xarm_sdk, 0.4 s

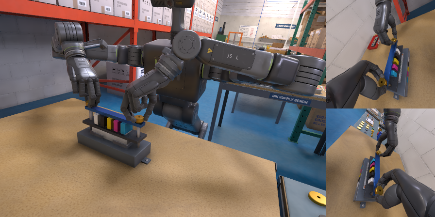R 484 -104 939, 0 0 -100, 39 92 0, 19, tips 14 29 124, 24 63 125, 7 64 125, -10 41 57, -22 42 52. L 488 84 941, 0 0 -100, -65 76 0, 19, tips 16 -29 124, 24 -64 125, 6 -63 125, -10 -41 58, -21 -41 52. Base. Camera 884 333 1161, -84 -38 -38, -44 89 9
right.set_servo_cartesian([484.4, -104.5, 939.2, 179.8, 0.2, 156.9])
right.set_gripper_position(170)
right.move_thumb(14.2, 29.5, 124.0)
right.move_index(23.8, 63.1, 124.5)
right.move_middle(6.6, 64.1, 124.6)
right.move_ring(-9.6, 40.9, 56.8)
right.move_little(-21.7, 41.6, 51.6)
left.set_servo_cartesian([487.7, 84.0, 941.0, -179.7, 0.1, -139.3])
left.set_gripper_position(169)
left.move_thumb(15.8, -29.2, 124.3)
left.move_index(23.5, -63.5, 124.6)
left.move_middle(5.5, -62.9, 124.6)
left.move_ring(-9.6, -41.0, 57.7)
left.move_little(-21.5, -40.8, 52.3)
base.move(0.0, 0.0, 0.0)

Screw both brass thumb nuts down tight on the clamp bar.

right.set_servo_cartesian([484.7, -103.9, 940.1, 180.0, 0.0, 128.7])
right.set_gripper_position(37)
right.move_thumb(19.3, 57.5, 114.0)
right.move_index(21.7, 51.6, 120.7)
right.move_middle(5.8, 52.1, 119.6)
right.move_ring(-10.4, 42.6, 55.9)
right.move_little(-21.5, 42.0, 51.0)
left.set_servo_cartesian([488.2, 84.0, 940.8, -180.3, 0.3, -167.2])
left.set_gripper_position(35)
left.move_thumb(14.7, -54.6, 114.8)
left.move_index(22.0, -53.5, 121.6)
left.move_middle(5.2, -51.7, 119.8)
left.move_ring(-10.4, -42.8, 55.7)
left.move_little(-21.3, -41.3, 51.2)
base.move(-0.1, -0.2, 0.0)
